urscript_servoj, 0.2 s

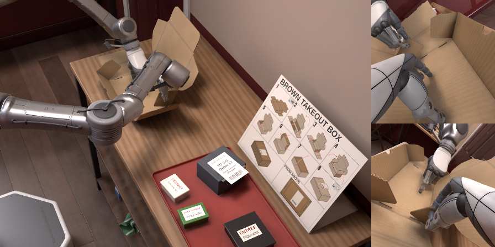R joints 70 48 -66 77 114 -56 -50, 726 -144 73, 2 10 -99, 15 98 10, 0, tips 18 42 122, 20 56 123, 7 47 70, -11 45 62. L joints 94 32 -129 69 5 31 85, 693 16 17, 1 -1 -100, -11 99 -1, 62, tips 10 3 133, 16 -103 136, 7 -47 73, -11 -44 65. Torso joints 714. Base. Camera 162 -1462 1333, 32 64 -70, 89 -45 -1
servoj([1.2274, 0.8342, -1.1515, 1.3463, 1.9896, -0.9748, -0.8680]) # right
rq_move(255) # right
set_thumb([0.018, 0.042, 0.122]) # right
set_index([0.020, 0.056, 0.123]) # right
set_middle([0.007, 0.047, 0.070]) # right
set_ring([-0.011, 0.045, 0.062]) # right
servoj([1.6329, 0.5605, -2.2475, 1.1980, 0.0831, 0.5482, 1.4770]) # left
rq_move(103) # left
set_thumb([0.010, 0.003, 0.133]) # left
set_index([0.016, -0.103, 0.136]) # left
set_middle([0.007, -0.047, 0.073]) # left
set_ring([-0.011, -0.044, 0.065]) # left
set_torso([0.714])
set_base([0.000, 0.000, 0.0000])

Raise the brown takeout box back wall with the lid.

servoj([1.1980, 0.8534, -1.1586, 1.4114, 1.9759, -0.9626, -0.8692]) # right
set_thumb([0.019, 0.056, 0.116]) # right
set_index([0.023, 0.044, 0.116]) # right
set_middle([0.007, 0.048, 0.068]) # right
set_ring([-0.011, 0.046, 0.060]) # right
servoj([1.5968, 0.5408, -2.2494, 1.1638, 0.0856, 0.5524, 1.4599]) # left
rq_move(140) # left
set_thumb([0.010, -0.001, 0.134]) # left
set_index([0.016, -0.101, 0.137]) # left
set_middle([0.007, -0.047, 0.074]) # left
set_ring([-0.011, -0.044, 0.067]) # left
set_torso([0.712])
set_base([0.000, 0.000, 0.0001])
